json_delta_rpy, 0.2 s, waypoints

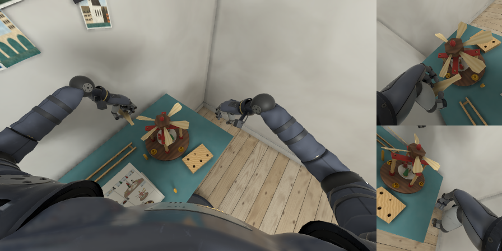R 519 -100 264, 5 -3 -100, 58 81 1, 30, tips 15 25 124, 24 69 125, 7 70 126, -9 40 65, -21 39 60. L 463 368 267, -19 6 -98, -75 64 18, 14, tips 17 -25 107, 17 -66 108, 6 -43 70, -10 -41 63, -22 -40 57. Base. Camera 117 11 818, 52 8 -85, 15 -99 0

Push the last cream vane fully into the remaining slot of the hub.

{"right": {"position": {"x": 0.8, "y": -0.5, "z": -0.6}, "rotation": {"roll": 0.1, "pitch": 0.1, "yaw": 0.0}, "thumb": {"thumb_x": 0.1, "thumb_y": -0.2, "thumb_z": 0.0}, "middle": {"middle_x": 0.0, "middle_y": 0.3, "middle_z": 0.0}, "little": {"little_x": 0.2, "little_y": 0.0, "little_z": 0.1}}, "left": {"position": {"x": 42.7, "y": -29.5, "z": 4.3}, "rotation": {"roll": 6.4, "pitch": 3.8, "yaw": -4.8}, "grip": 0.12, "thumb": {"thumb_x": -0.2, "thumb_y": -1.4, "thumb_z": -1.4}, "index": {"index_x": -0.1, "index_y": 1.9, "index_z": -0.2}, "middle": {"middle_x": 0.0, "middle_y": 0.0, "middle_z": 0.2}, "ring": {"ring_x": 0.0, "ring_y": 0.0, "ring_z": 0.4}, "little": {"little_x": 0.4, "little_y": 0.5, "little_z": 0.4}}, "base": {"forward": 0.0, "left": 0.1, "turn_left": 0.0}}
